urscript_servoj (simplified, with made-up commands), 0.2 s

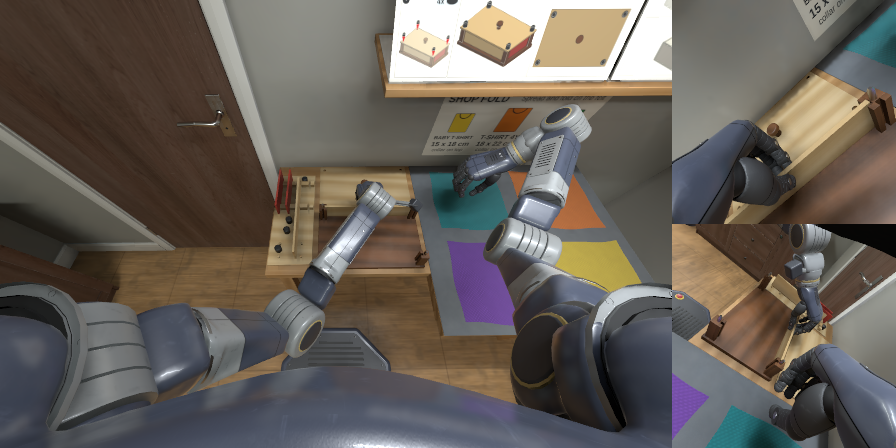R joints 32 56 -2 43 37 -115 -110, 521 -373 172, -1 1 -100, 1 100 1, 15, tips 15 32 124, 21 62 125, 3 62 125, -13 62 122, -27 64 109. L joints -55 35 23 60 -34 -59 34, 535 -115 75, 5 1 -100, -99 11 -5, 0, tips 14 -40 124, 20 -55 125, 3 -54 125, -12 -53 122, -28 -52 109. Torso joints 661. Base. Head 0 60. Camera 101 -2 725, 50 0 -87, 0 -100 0
right: servoj([0.5592, 0.9744, -0.0317, 0.7458, 0.6380, -2.0084, -1.9183])
right: rq_move(215)
right: set_thumb([0.015, 0.032, 0.124])
right: set_index([0.021, 0.062, 0.125])
right: set_middle([0.003, 0.062, 0.125])
right: set_ring([-0.013, 0.062, 0.122])
right: set_little([-0.027, 0.064, 0.109])
left: servoj([-0.9514, 0.6049, 0.3947, 1.0512, -0.6020, -1.0254, 0.5924])
left: rq_move(255)
left: set_thumb([0.014, -0.040, 0.124])
left: set_index([0.020, -0.055, 0.125])
left: set_middle([0.003, -0.054, 0.125])
left: set_ring([-0.012, -0.053, 0.122])
left: set_little([-0.028, -0.052, 0.109])
set_torso([0.661])
set_base([0.000, 0.000, 0.0000])
set_head([0.0017, 1.0488])

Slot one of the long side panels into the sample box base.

right: set_ring([-0.013, 0.061, 0.122])
left: servoj([-0.9488, 0.6019, 0.3931, 1.0353, -0.6060, -1.0095, 0.6038])
left: set_thumb([0.011, -0.073, 0.107])
left: set_index([0.019, -0.033, 0.114])
left: set_middle([0.005, -0.044, 0.120])
left: set_ring([-0.012, -0.049, 0.120])
set_base([0.000, 0.000, 0.0006])
set_head([0.0002, 1.0481])
